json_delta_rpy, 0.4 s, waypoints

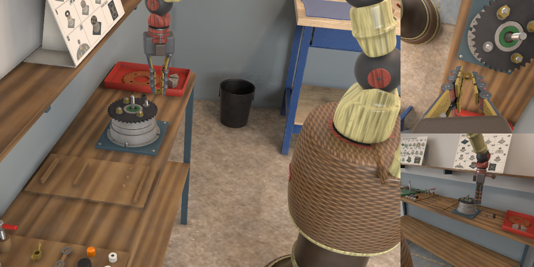R 631 -112 132, 0 -1 -100, 95 32 0, 16. Base. Camera 373 1166 800, 7 -84 -54, -99 -12 6

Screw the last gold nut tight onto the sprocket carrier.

{"arm": {"position": {"x": 22.9, "y": 64.5, "z": 16.3}, "rotation": {"roll": 0.3, "pitch": 0.1, "yaw": 10.6}, "grip": 0.08}}
